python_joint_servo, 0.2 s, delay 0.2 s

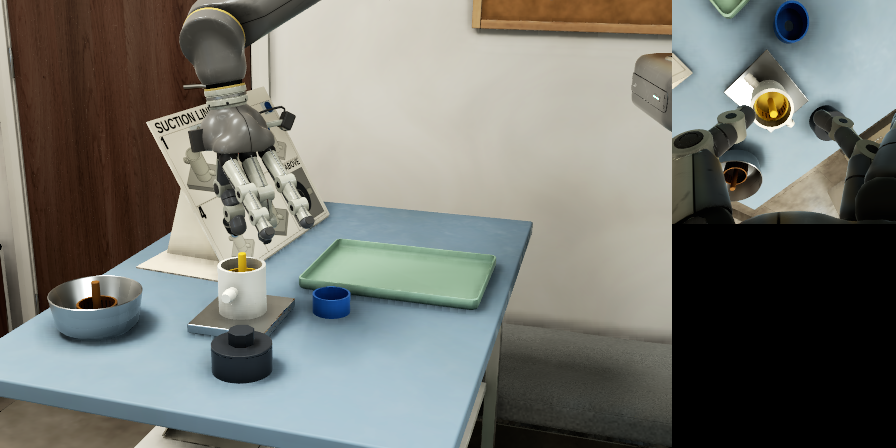R joints 5 71 28 55 -45 81 -132, 732 118 1003, -17 8 -98, -57 80 17, 70, tips 0 -47 176, 30 125 157, 0 47 178, -30 125 157. Torso joints 957. Base. Camera 495 1315 1394, 9 -95 -31, -100 -9 1
arm.servo_j([0.085, 1.233, 0.481, 0.955, -0.780, 1.415, -2.307])
arm.gripper.move(0.070)
arm.move_thumb(0.000, -0.047, 0.176)
arm.move_index(0.030, 0.125, 0.157)
arm.move_middle(0.000, 0.047, 0.178)
arm.move_ring(-0.030, 0.125, 0.157)
torso.move(0.957)
base.move(0.000, 0.000, 0.000)

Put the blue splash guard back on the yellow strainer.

arm.servo_j([0.176, 1.065, 0.468, 1.428, -0.753, 0.980, -2.008])
arm.gripper.move(0.076)
arm.move_thumb(0.000, -0.050, 0.176)
arm.move_index(0.030, 0.124, 0.157)
arm.move_middle(0.000, 0.049, 0.178)
arm.move_ring(-0.030, 0.124, 0.157)
